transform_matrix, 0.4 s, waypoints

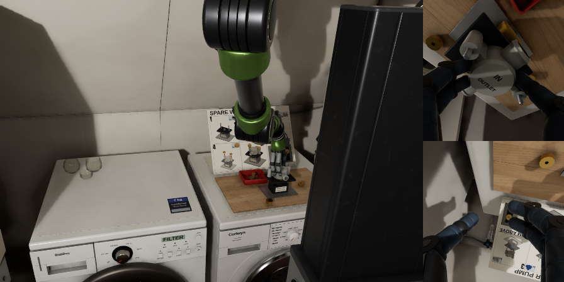R 618 -303 173, 66 -10 -74, -18 94 -28, 35, tips 0 -27 146, 12 25 147, -12 25 147. L 619 -112 113, -10 -13 -99, 78 -62 0, 50, tips 0 33 145, 12 -33 147, -12 -34 146. Base. Camera -576 375 772, 91 -15 -40, -15 -99 3
right matrix: -0.729 -0.178 0.661 0.618 -0.317 0.944 -0.096 -0.303 -0.606 -0.279 -0.745 0.173; gripper: 0.035; thumb: 0.000 -0.027 0.146; index: 0.012 0.025 0.147; middle: -0.012 0.025 0.147
left matrix: 0.615 0.782 -0.101 0.619 0.770 -0.624 -0.133 -0.112 -0.166 0.004 -0.986 0.113; gripper: 0.050; thumb: 0.000 0.033 0.145; index: 0.012 -0.033 0.147; middle: -0.012 -0.034 0.146
base: 0.000 0.000 0.000

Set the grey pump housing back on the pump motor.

right thumb: 0.000 -0.026 0.146; index: 0.012 0.026 0.147; middle: -0.012 0.026 0.146
left matrix: 0.625 0.776 -0.086 0.619 0.766 -0.630 -0.126 -0.108 -0.152 0.013 -0.988 0.151; gripper: 0.065; thumb: 0.000 0.043 0.145; index: 0.012 -0.042 0.147; middle: -0.012 -0.043 0.147
